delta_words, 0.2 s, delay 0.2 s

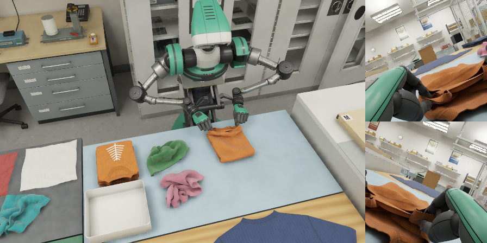R 153 1237 1135, 48 71 -51, 21 -66 -72, 0, tips 17 43 122, 16 57 125, 6 45 63, -10 43 56, -22 42 51. L 301 1240 1176, -13 71 -69, -22 66 72, 0, tips 12 -41 123, 17 -54 125, 7 -45 62, -10 -43 56, -22 -41 51. Base. Camera 2077, 0 71 70, 100 1 0

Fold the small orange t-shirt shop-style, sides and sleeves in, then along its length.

R down 3 away 1 tipaway 0t503531483i508466480m500500501r500500500l501500500 L left 1 down 3 away 2 tipaway 0t508467482i507534479r500500500l501501500 B500500500
